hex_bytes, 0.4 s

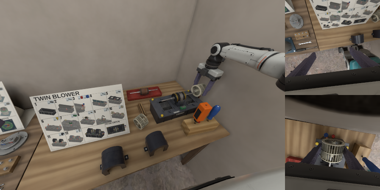R 386 406 504, 0 100 0, 32 0 -95, 79. L -375 175 88, 0 100 0, 97 0 25, 128. Base. Camera 563, 0 67 74, 100 0 0

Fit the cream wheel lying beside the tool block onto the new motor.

7FE7FF8A5800800800767800800800800800800000800800800
